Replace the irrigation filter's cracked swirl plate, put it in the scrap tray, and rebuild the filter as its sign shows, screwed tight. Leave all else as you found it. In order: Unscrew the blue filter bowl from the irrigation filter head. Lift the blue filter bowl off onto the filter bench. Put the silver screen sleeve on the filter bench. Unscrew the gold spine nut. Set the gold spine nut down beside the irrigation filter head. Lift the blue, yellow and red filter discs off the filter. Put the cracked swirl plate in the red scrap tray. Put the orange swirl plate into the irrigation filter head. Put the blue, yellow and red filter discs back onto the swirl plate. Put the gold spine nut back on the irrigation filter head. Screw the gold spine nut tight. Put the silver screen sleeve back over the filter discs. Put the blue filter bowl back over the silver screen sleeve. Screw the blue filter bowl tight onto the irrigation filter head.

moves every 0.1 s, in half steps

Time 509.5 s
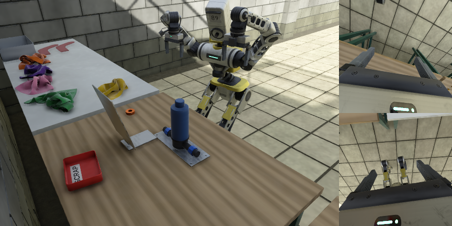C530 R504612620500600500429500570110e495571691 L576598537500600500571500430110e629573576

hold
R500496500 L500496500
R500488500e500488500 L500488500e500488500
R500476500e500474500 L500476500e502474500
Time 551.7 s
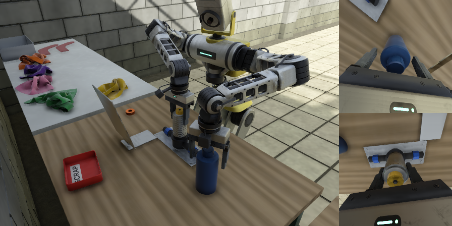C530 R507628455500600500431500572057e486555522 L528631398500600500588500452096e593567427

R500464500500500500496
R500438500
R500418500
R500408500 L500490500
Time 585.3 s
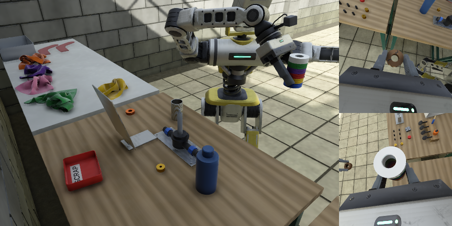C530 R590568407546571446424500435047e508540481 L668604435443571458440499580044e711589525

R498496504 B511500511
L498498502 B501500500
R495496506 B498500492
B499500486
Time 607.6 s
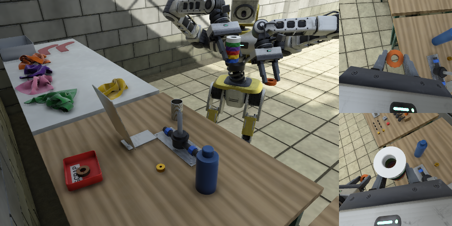C530 R556567461524571434406500466047e504540558 L598596472514579440403499477044e662550495

L500502496 B477501478
R500502496 B491500491
R502502496 L502502496 B505500493
B519500484
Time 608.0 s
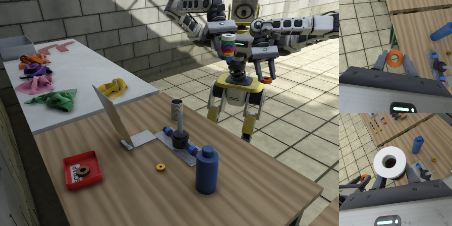C530 R551567468520571432404500471047e505540567 L594596475511579439402499482044e660550497

R496502496 B531499471
R494502497 L494500497 B542498460
B551498450
R496500500 B558497443
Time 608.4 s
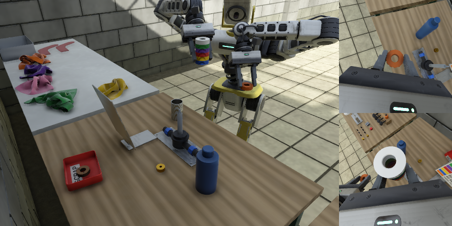C530 R524568458511571430401500484047e493540563 L568596460503579439400500495044e639550475

B561497440
B561496440
B559497443
L500500502 B553497448
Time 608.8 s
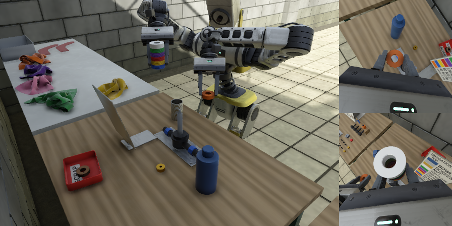C530 R485568451499571430400500502047e474540560 L529596445492579439401500513044e601550447

B545498456
B534499466
B522499478
R506498501 B509500491
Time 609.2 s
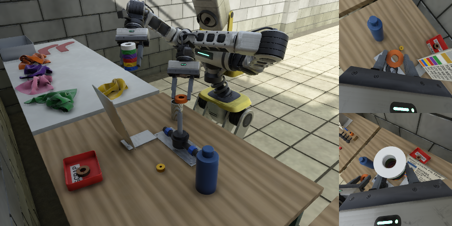C530 R465568450493571430401500511047e462540560 L508596441486579440402500522044e576550434

L506498501
L506498501
hold
R496500500
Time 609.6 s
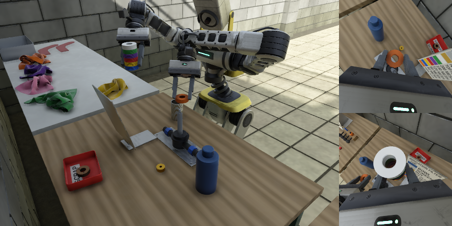C530 R466568450492571430401500511047e463540560 L509596441486579440402500522044e577550434

hold
hold
hold
hold
L496516516
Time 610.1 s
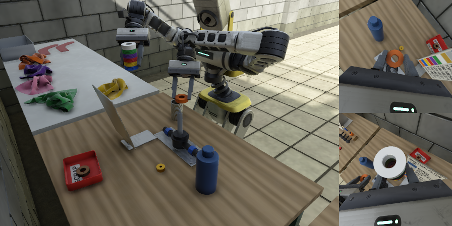C530 R466568450492571430401500511047e462540560 L509596441486579440402500522044e577550434

L493532531500502500500
L490546543
L489552549500504500500
L490546543
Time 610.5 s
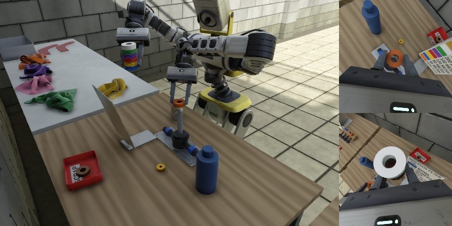C530 R466568450492571430401500511047e462540560 L507606451485579440403500524044e568551435

L493532529
L497518514
L500506504
hold
hold
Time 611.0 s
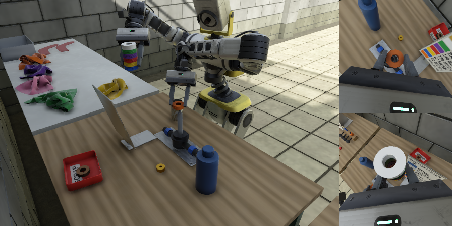C530 R466568450492571430401500511047e462540560 L506610453485579440403500524044e564552436

L504504498
L508510497
L508522497
L504530498
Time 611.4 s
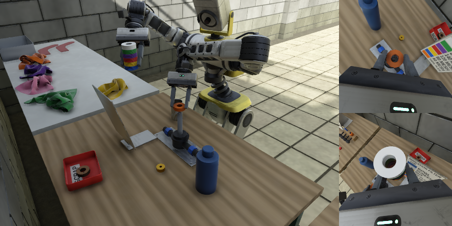C530 R466568450492571430401500511047e462540560 L507612453485579440403500524044e564553435

L500532500
L500534502
L500544500e486514499
L500556500
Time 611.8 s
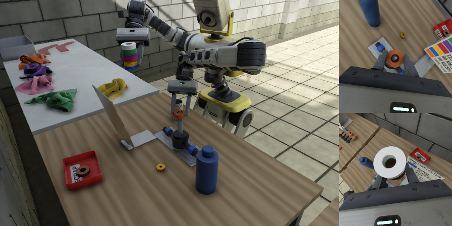C530 R466568450492571430401500511047e462540560 L507621453485579440403500524044e562557434

L500562500
L500564500
L500560500
L500554500
